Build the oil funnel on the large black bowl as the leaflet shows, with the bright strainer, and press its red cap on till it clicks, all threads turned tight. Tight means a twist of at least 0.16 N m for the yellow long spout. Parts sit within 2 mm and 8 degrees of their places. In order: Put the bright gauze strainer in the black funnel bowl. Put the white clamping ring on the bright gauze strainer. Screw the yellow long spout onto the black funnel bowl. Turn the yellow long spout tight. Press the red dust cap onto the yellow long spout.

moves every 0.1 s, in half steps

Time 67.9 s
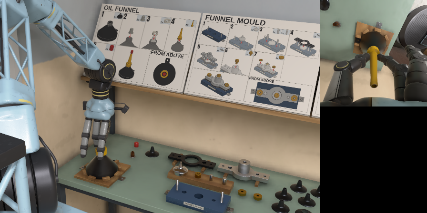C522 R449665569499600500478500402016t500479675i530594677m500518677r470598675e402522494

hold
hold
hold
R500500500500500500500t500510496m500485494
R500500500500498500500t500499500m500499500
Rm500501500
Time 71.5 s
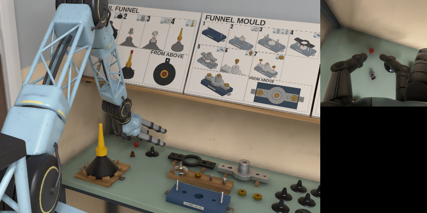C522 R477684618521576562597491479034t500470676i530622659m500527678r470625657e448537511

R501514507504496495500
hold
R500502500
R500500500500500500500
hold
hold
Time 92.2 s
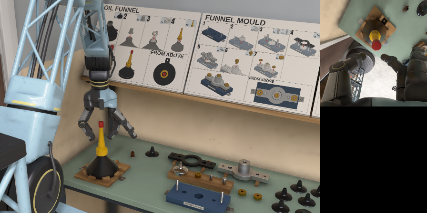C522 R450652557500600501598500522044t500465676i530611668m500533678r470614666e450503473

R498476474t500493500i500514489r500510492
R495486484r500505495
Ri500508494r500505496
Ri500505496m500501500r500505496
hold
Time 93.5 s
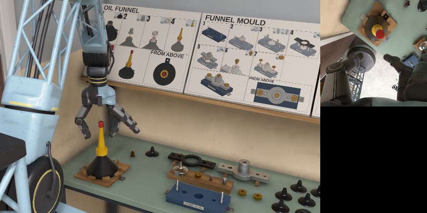C522 R450648553500600500598500522057t500459676i530624657m500539678r470625657e449500468

done
